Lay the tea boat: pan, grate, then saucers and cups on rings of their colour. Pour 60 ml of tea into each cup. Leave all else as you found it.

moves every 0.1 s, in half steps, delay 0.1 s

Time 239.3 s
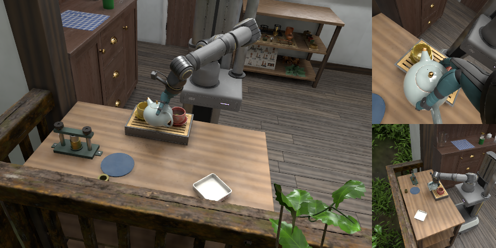C537 R487657474465585462509544590081t512487601i517600597m503598599e564587514

hold
hold
hold
hold
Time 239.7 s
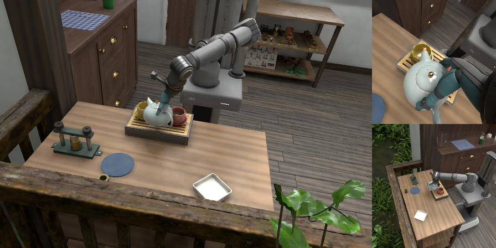C537 R487657474465585462509544590081t512487601i517600597m503598599e564587514

hold
hold
hold
hold
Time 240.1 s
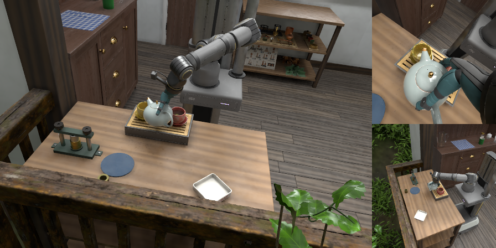C537 R487657474465585462509544590081t512487601i517600597m503598599e564587514

hold
hold
hold
hold
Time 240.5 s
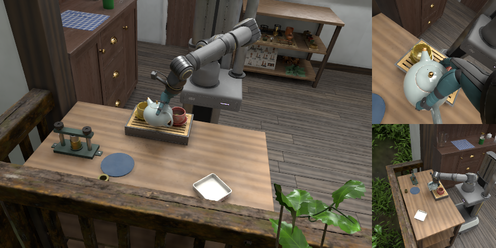C537 R487657474465585462509544590081t512487601i517600597m503598599e564587514

hold
hold
hold
hold
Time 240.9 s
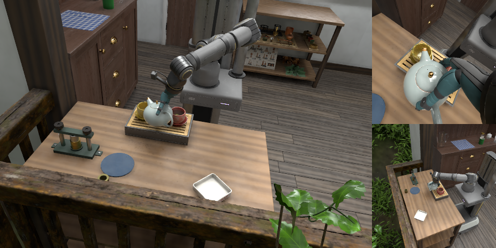C537 R487657474465585462509544590081t512487601i517600597m503598599e564587514

hold
hold
R500498500498500498500
R500498500496500497500
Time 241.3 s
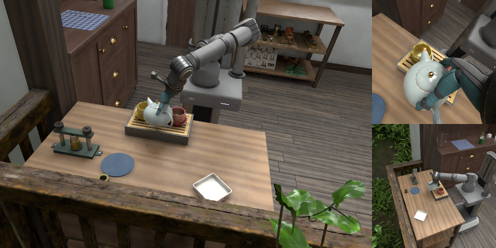C537 R487657474465585462509544590081t512487601i517600597m503598599e564587514

R500500502493500495500
R500500502489500492500
R498500502487500490500
R498498500485502490500
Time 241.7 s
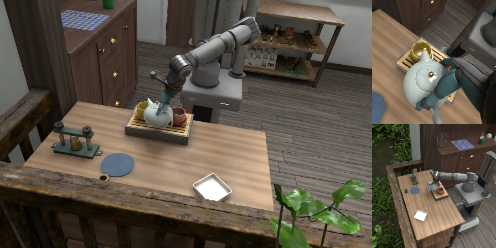C537 R488657474467585459510547588081t512487601i517600597m503598599e563586515

R498500500485502490500
R500500500485500492500
R500500502487500492500
R500500502487500492500
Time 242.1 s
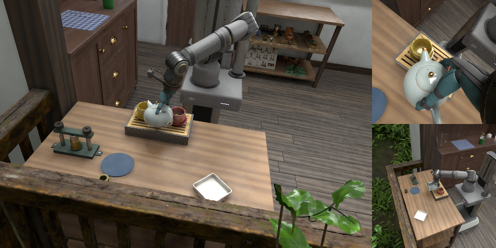C537 R488658473472583451514554583081t512487601i517600597m503598599e561582517

R498498502487500490500
R498496502489500490500
R498494502491500493500
R498492502491500495500
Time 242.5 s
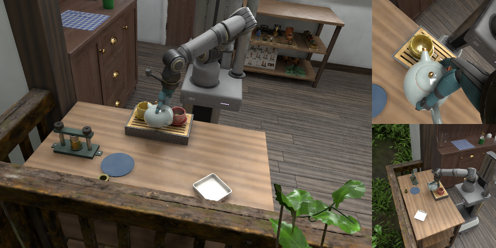C537 R488658473477580445517559579081t512487601i517600597m503598599e558579519

R498492502491500495500
R497492504491500493500
R497492504493500493500
R497492504493500493500
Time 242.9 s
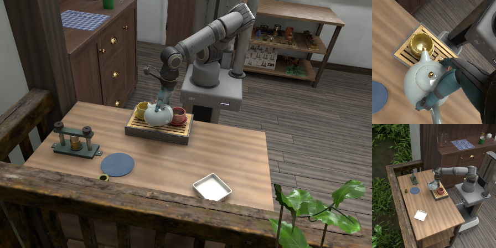C537 R488657474479577440519563575081t512487601i517600597m503598599e556577521

R498492502493500495500
R498492502491500495500i499476507m502490502
R498492502491500495500
R497492504491500495500
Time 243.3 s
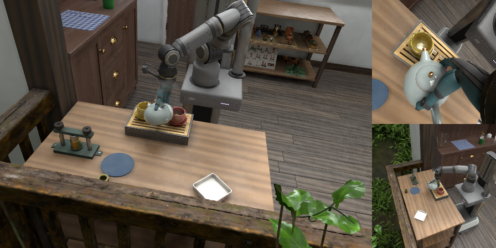C537 R487656474482575436522566572081t512487601i518600597m503598599e554575523

R498492502493500495500
R498494502
R498496502497500495500
R500496502
